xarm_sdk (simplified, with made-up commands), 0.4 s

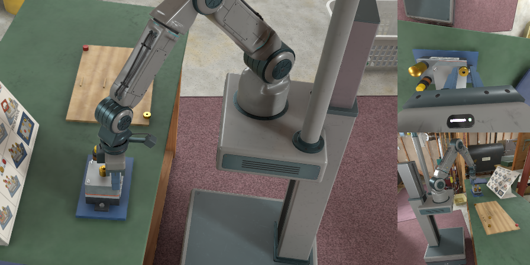R 422 362 105, -1 0 -100, -21 98 0, 30. Base. Camera 194 1416 1286, 2 -73 -68, -99 -10 8
arm.set_servo_cartesian([421.9, 362.4, 104.8, -180.0, -0.4, -167.8])
arm.set_gripper_position(230)
base.move(0.0, 0.0, 0.0)

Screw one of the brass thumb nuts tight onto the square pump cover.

arm.set_servo_cartesian([422.0, 362.5, 104.7, -180.0, -0.4, -169.9])
arm.set_gripper_position(85)
